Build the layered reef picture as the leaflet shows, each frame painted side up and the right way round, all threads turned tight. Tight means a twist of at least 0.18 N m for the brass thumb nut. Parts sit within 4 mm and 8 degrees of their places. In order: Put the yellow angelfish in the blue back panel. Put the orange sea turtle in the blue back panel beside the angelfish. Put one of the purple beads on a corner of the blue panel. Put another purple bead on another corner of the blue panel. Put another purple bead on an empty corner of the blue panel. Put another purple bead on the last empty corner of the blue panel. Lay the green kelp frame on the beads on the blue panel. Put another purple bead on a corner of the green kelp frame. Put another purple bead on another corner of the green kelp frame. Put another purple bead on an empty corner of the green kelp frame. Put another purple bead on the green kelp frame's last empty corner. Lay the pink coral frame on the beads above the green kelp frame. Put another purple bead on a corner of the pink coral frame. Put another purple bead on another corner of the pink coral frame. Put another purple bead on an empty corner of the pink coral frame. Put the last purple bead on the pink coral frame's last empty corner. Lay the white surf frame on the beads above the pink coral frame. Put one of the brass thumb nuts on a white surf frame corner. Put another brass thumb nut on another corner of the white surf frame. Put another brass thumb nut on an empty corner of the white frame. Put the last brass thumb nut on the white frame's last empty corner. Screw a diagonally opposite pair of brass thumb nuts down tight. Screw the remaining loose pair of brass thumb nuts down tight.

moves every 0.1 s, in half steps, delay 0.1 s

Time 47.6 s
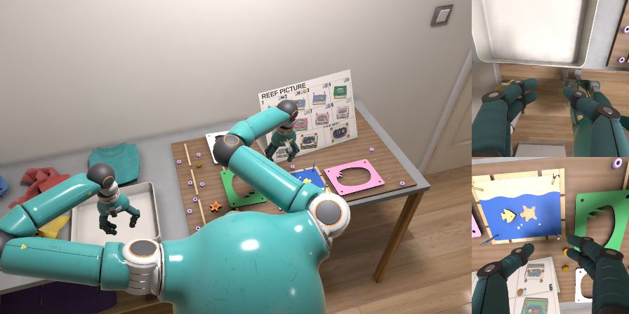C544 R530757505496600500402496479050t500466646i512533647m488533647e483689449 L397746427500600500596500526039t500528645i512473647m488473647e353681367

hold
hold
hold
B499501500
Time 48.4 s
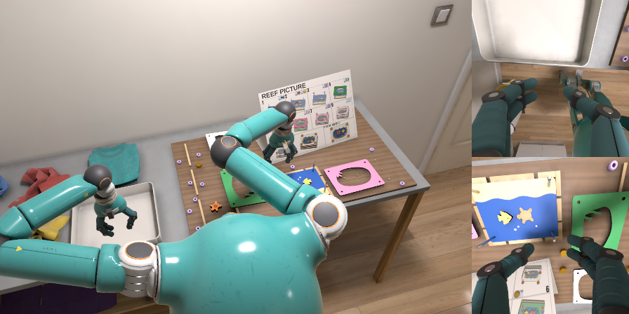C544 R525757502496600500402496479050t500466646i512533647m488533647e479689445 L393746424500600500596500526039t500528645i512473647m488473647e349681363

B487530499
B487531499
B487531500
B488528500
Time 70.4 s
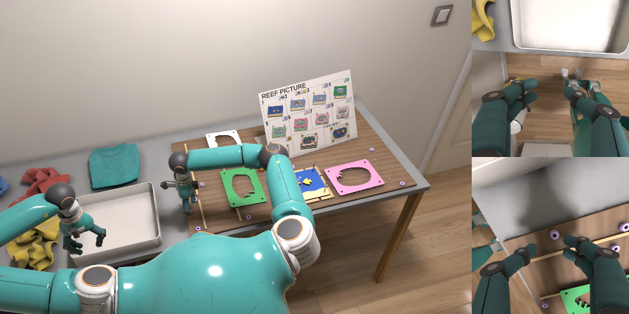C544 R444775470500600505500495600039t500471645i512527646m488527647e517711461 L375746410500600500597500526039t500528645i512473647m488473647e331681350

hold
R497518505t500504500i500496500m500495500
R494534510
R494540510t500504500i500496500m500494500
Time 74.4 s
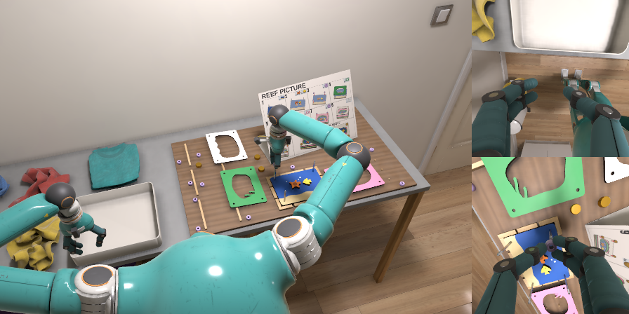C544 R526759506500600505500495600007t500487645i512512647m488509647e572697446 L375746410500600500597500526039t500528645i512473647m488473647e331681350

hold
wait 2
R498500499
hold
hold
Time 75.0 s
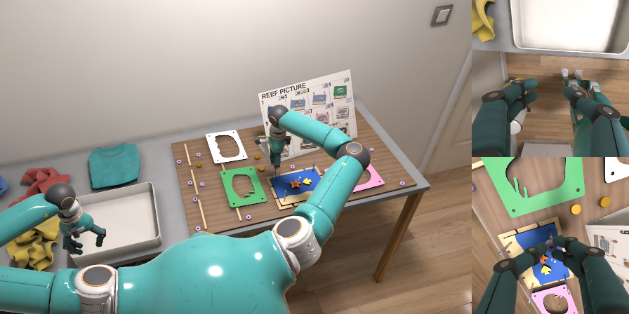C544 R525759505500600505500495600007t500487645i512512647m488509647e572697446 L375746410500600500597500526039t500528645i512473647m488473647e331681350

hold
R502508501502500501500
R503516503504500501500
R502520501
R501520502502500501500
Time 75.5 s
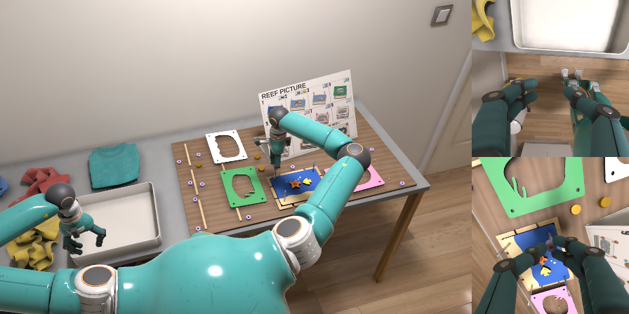C544 R526761506500600507500493600007t500487645i512512647m488509647e573698445 L375746410500600500597500526039t500528645i512473647m488473647e331681350

R500520500
R502520499
R500526500
R500534500
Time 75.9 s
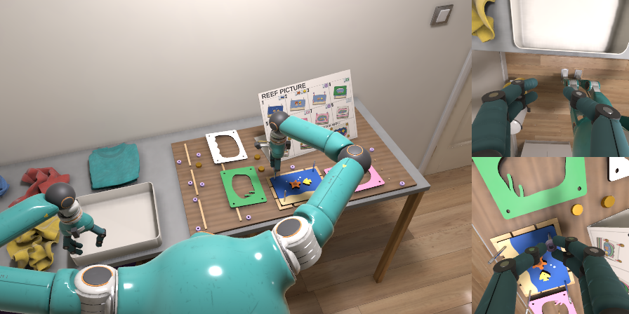C544 R526766506499600507500493600007t500487645i512512647m488509647e573700445 L375746410500600500597500526039t500528645i512473647m488473647e331681350

R500540500t500510496i500491496
R502546499
R502554499
R500546500
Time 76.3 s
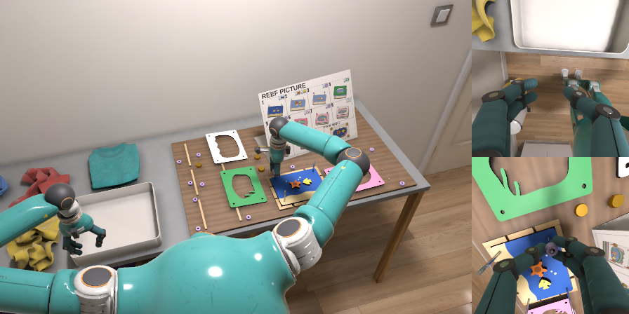C544 R526774506499600507500493600000t500492643i512506644m488503644e573704446 L375747410500600500597500526039t500528645i512473647m488473647e331682350

R501526502t500505498i500498500
R500516500m500497499e497500503
R501508502t500505498
Rt500505498m500496499
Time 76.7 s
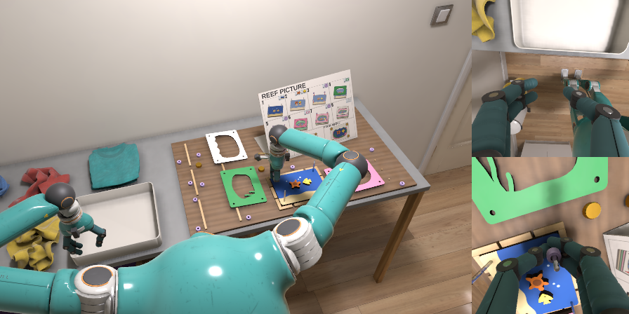C544 R526780506499600507500493600000t500494643i512503644m488502644e572705446 L375746410500600500597500526039t500528645i512473647m488473647e331681350

Ri500499500
hold
hold
R501502502t500499500i500505501m500504500
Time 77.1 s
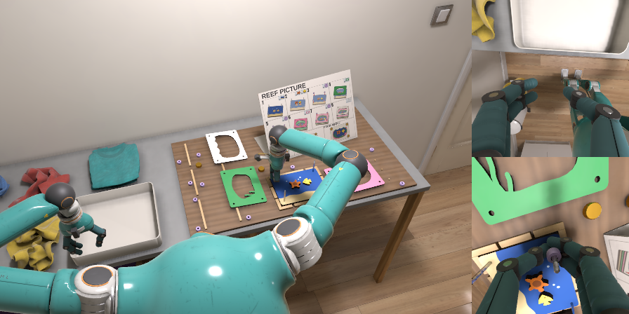C544 R526780506499600507500493600000t500493643i512503644m488502645e572705446 L375746410500600500597500526039t500528645i512473647m488473647e331681350

Rt500487502i500516503m500516502
Rt500479503i500523503m500522502
R500502500t500481502i500519502m500521502
hold
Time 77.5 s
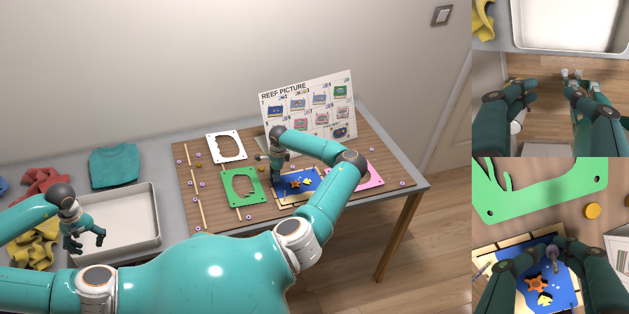C544 R526780506499600508500492600022t500479645i512520647m488517646e572705446 L375746410500600500597500526039t500528645i512473647m488473647e331681350

R499498498t500493500m500507500
R499482498t500495500
R500456500
R501426502t500501500
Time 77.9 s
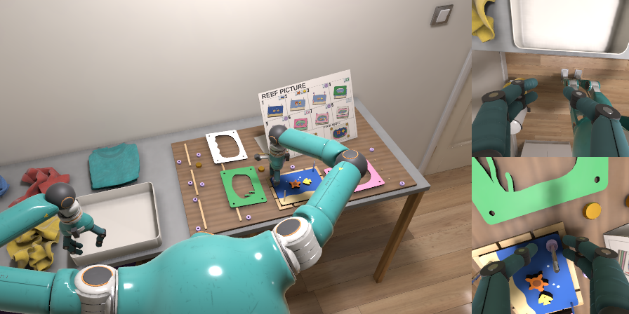C544 R526777506499600507500493600040t500470645i512527647m488527647e573704446 L375746410500600500597500526039t500528645i512473647m488473647e331681350

R496412495
R478428465
R459460433
R447492413498500499500
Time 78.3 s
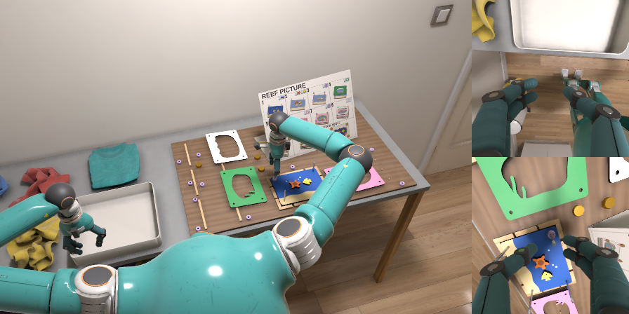C544 R522762501499600508500492600039t500472645i512527647m488527647e575697443 L375746410500600500597500526039t500528645i512473647m488473647e331681350

R444514408
R445524407496502499500e498500501
R445526407
R444526408
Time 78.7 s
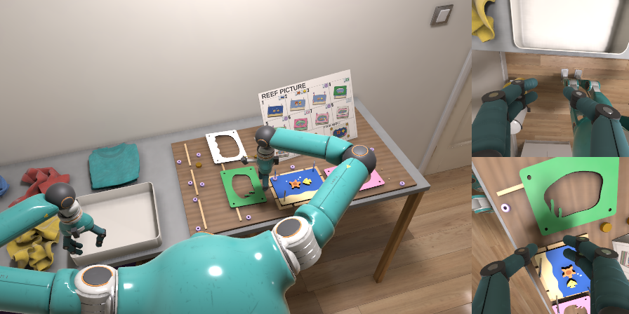C544 R510764481500600507501493600039t500472645i512527647m488527647e575697443 L375746410500600500597500526039t500528645i512473647m488473647e331681350

R446534409
R456540429498500501500
R470544450
R484528473
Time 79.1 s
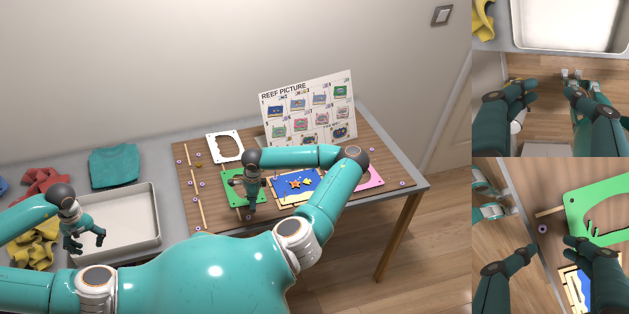C544 R499772464500600506501494600039t500472645i512527647m488527647e571703447 L375746410500600500597500526039t500528645i512473647m488473647e331681350

R495510491498500501500
hold
hold
R497518503t500504500i500495500m500496500
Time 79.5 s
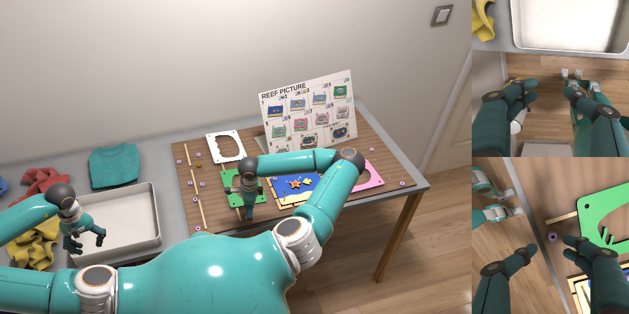C544 R498775462500600505501495600039t500472645i512527647m488527647e570704447 L375746410500600500597500526039t500528645i512473647m488473647e331681350

R495534505t500505500i500494500m500495500
R497540505t500505500i500494500m500495500
R497536505t500505500i500494499m500495500
R498526501t500505500i500494499m500495500
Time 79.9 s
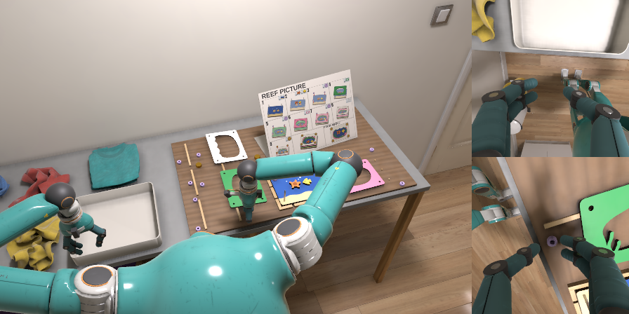C544 R498782463500600505501495600029t500477645i512521647m488523647e569708448 L375746410500600500597500526039t500528645i512473647m488473647e331681350

R500514500t500505500i500494500m500495500
Rt500505500m500495500
R500502500t500505500i500495500m500495500
Rt500505500i500495500m500495500
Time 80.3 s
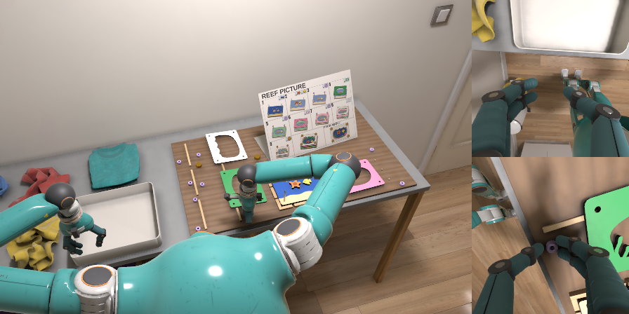C544 R497784463500600505501495600017t500482645i512515647m488517647e569709448 L375746410500600500597500526039t500528645i512473647m488473647e331681350

Rt500505500i500495500m500495500
Rt500505500i500495500m500495500
Rt500503500i500494500m500495500
Rt500502499i500498499m500499499
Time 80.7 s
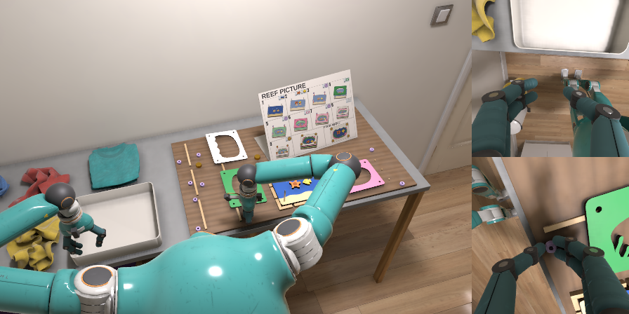C544 R497784463500600505501495600010t500485646i512511647m488512647e569709448 L375746410500600500597500526039t500528645i512473647m488473647e331681350

Rt500507497i500496498m500497498
R501500502t500511495i500494496m500495497
R501486502t500513494i500493496m500493497
R503468503t500511496i500492497e504474501
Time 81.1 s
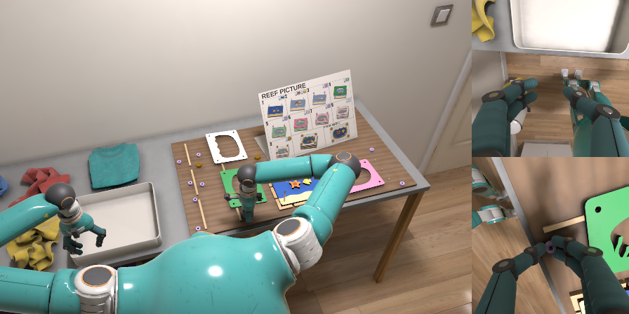C544 R497784463500600505501495600007t500486645i512510646m488511646e569709448 L375747410500600500597500526039t500528645i512473647m488473647e331681350

R517450510
R536440517
R554438524
R569444531
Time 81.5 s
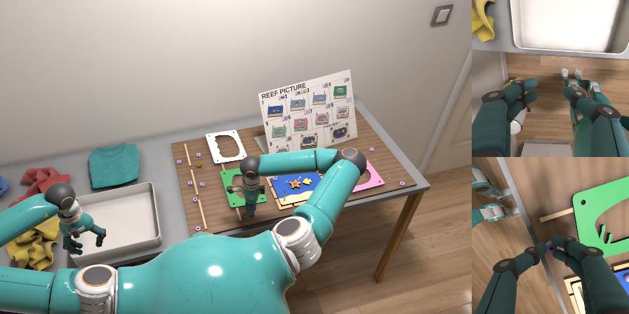C544 R503773465500600506501494600007t500487645i512510647m488511646e575700444 L375746410500600500597500526039t500528645i512473647m488473647e331681350

R576450535
R577452537
R578456537
R578462535
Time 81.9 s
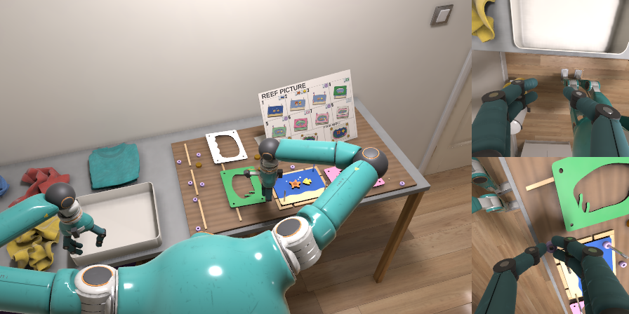C544 R519762473500600505501495600007t500487645i512510647m488511646e585692433 L375746410500600500597500526039t500528645i512473647m488473647e331681350

R564482530
R548502522
R526508512
R509502504500500500500
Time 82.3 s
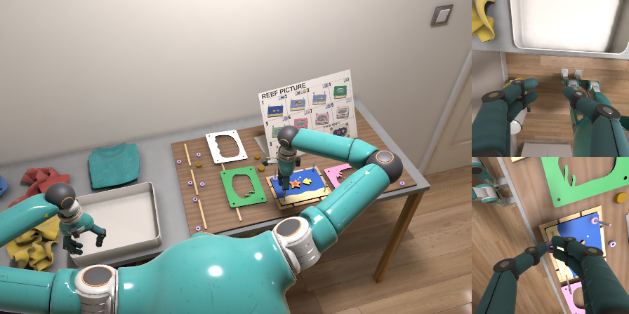C544 R532759478500600505501495600007t500487645i512510647m488511646e588690428 L375746410500600500597500526039t500528645i512473647m488473647e331682350

R500500500
hold
R500502500
R499510502502500501500
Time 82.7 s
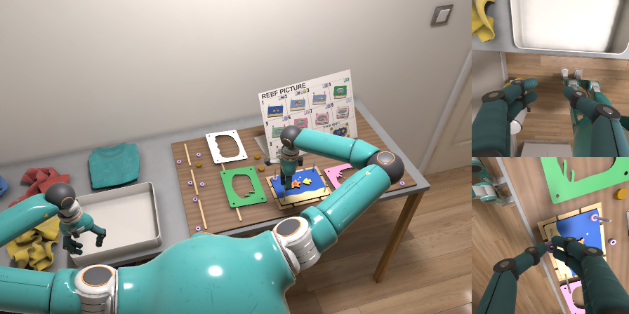C544 R532759478500600505501495600007t500487645i512510647m488511646e588690428 L375746410500600500597500526039t500528645i512473647m488473647e331681350

R497518505503500503500
R497522503503500503500
R499522502503500503500i500491496
R498520501
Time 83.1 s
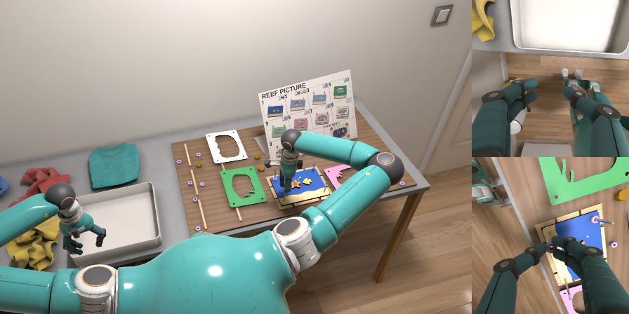C544 R532763479498600507501493600007t500487645i512510647m488511646e589691428 L375746410500600500597500526039t500528645i512473647m488473647e331681350

R500520500
R500528500
R500536500
R500540500e496508507
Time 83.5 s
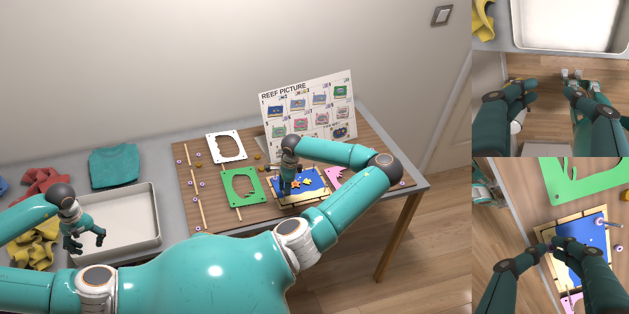C544 R532769479497600507501493600007t500487645i512510646m488511646e588693429 L375746410500600500597500526039t500528645i512473647m488473647e331681350

R500540500
R500538500
R499538498
R499528498
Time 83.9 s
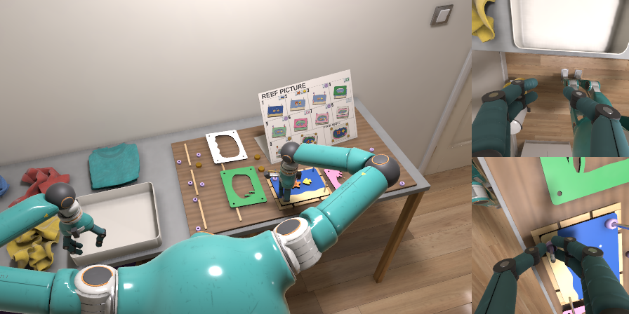C544 R532778479497600507501493600007t500487645i512510646m488511646e588696431 L375746410500600500597500526039t500528645i512473647m488473647e331681350

R500516500
R500508500
hold
hold
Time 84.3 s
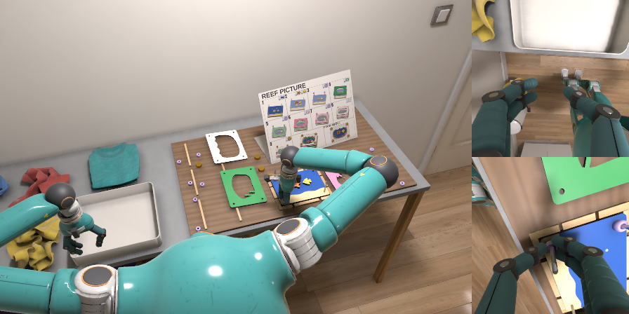C544 R532780479497600507500493600007t500487645i512510646m488511646e587697431 L375746410500600500597500526039t500528645i512473647m488473647e331681350

R500502500t500508497i500493497m500495498
Rt500503499i500498499m500498499
R500502500t500499500i500501500m500501500
Rt500498500i500502500m500502500
Rt500496500i500503500m500503500
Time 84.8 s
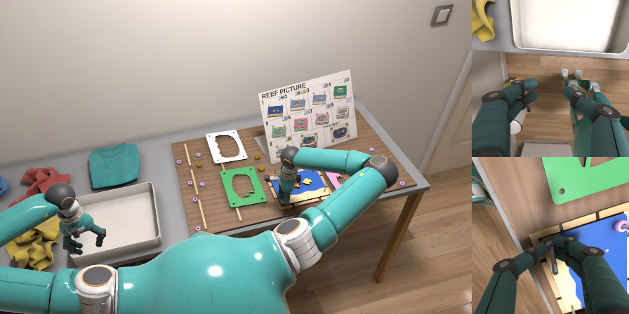C544 R532780479497600507500493600010t500485646i512511647m488513646e587697431 L375746410500600500597500526039t500528645i512473647m488473647e331681350

R500496500t500496500i500504500m500504500
R500480500t500488500i500514500m500512500
R500458500t500489500i500514500m500513500
R501432502
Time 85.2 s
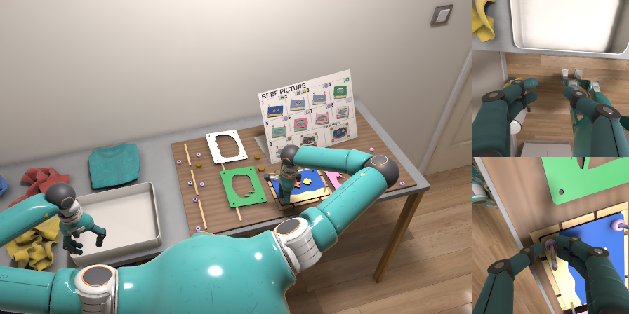C544 R532776479497600507501493600031t500475646i512522647m488522646e588695430 L375746410500600500597500526039t500528645i512473647m488473647e331681350

R494416500500498500500
R466424489499492498500
R435448476498486499500
R415478469498482499500
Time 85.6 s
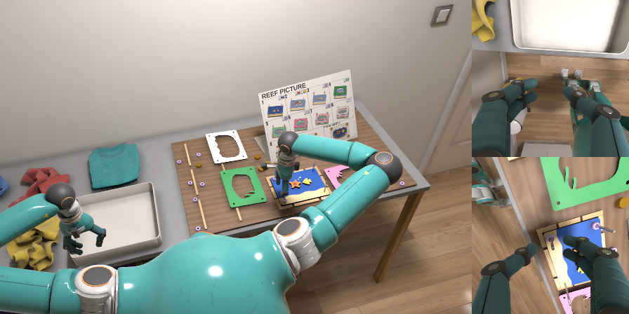C544 R525761477497600507495493600039t500472646i512527647m488527646e586691431 L375746410500600500597500526039t500528645i512473647m488473647e331681350

R404500466499480498500e455516554
R399512463499476498500e447520558
R401514463500476500500e439524558
R403516462500474500500e431528558
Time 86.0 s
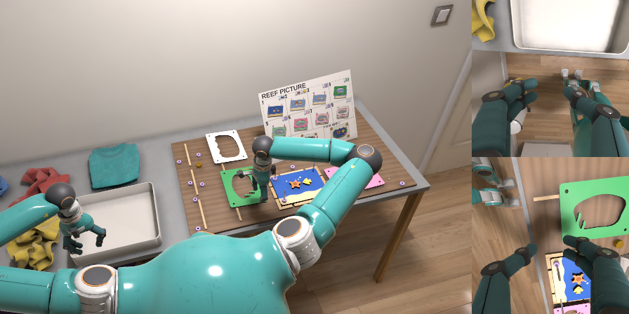C544 R503762469497600507478493597039t500472646i512527647m488527646e575696443 L375746410500600500597500526039t500528645i512473647m488473647e331681350

R401516463499474498500e422528557
R399514465499472498500e415526552
R401514465498474501500e411524547
R403518462498474501500e408526542
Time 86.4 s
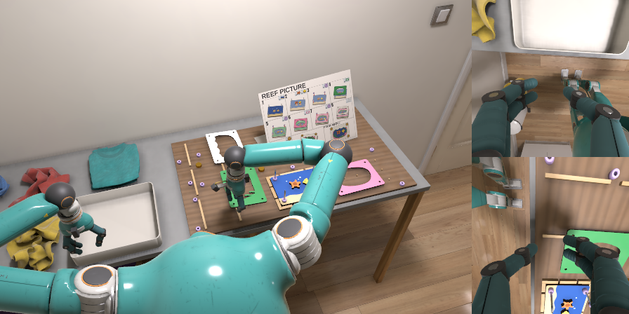C544 R482766462497600505459494591039t500472646i512527647m488527646e557701455 L375747410500600500596500526039t500528645i512473647m488473647e331681350

R401516463500474500500e400524536
R401516465500478500500e399520526
R406524466500480500500
R424532471500484500500
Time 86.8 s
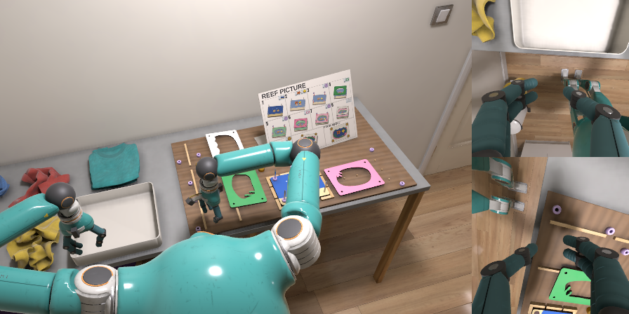C544 R460770454497600504444495583039t500472646i512527647m488527646e535706461 L375746410500600500597500526039t500528645i512473647m488473647e331681350

R447538479500488500500
R472526489
hold
hold
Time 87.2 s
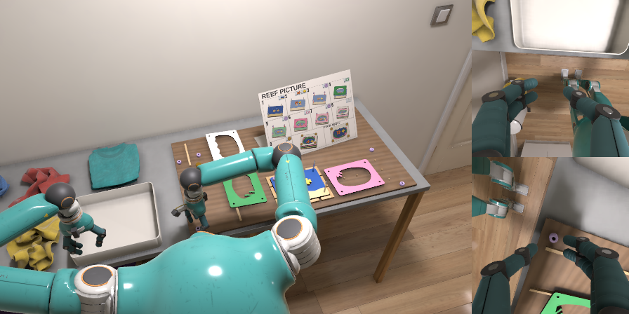C544 R453775451497600504440495580039t500472646i512527647m488527646e527710462 L375746410500600500597500526039t500528645i512473647m488473647e331681350

hold
hold
hold
R499516502t500505500i500495500m500496500
R497534505
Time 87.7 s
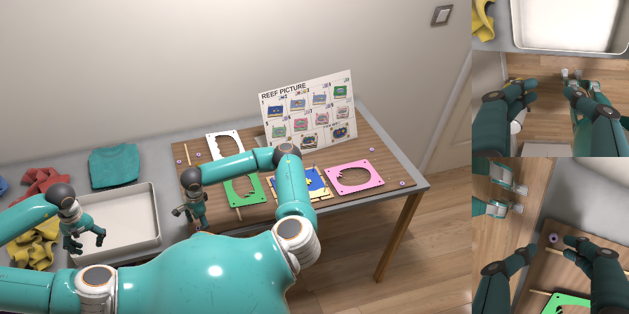C544 R453775451497600504440495580039t500472646i512527647m488527646e527711461 L375746410500600500597500526039t500528645i512473647m488473647e331681350

R495540505t500505500i500495500
R497536503t500505500i500495500m500496501
R499526502t500505500i500495500m500496501
R500514500t500505500i500495500m500495500
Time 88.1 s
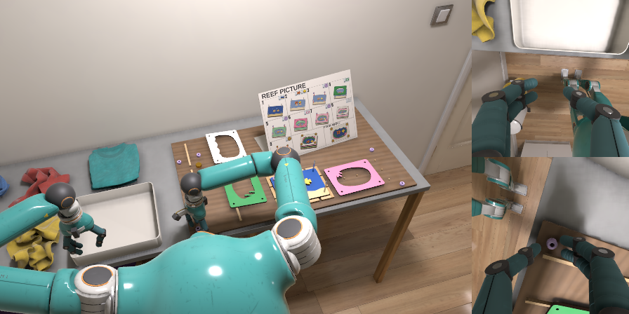C544 R452783452497600504440495580027t500479646i512521647m488523647e526716461 L375746410500600500597500526039t500528645i512473647m488473647e331681350

Rt500505500i500495500m500494500
Rt500505500i500495500m500494500
Rt500505500i500495500m500494500
Rt500505500i500495500m500494500
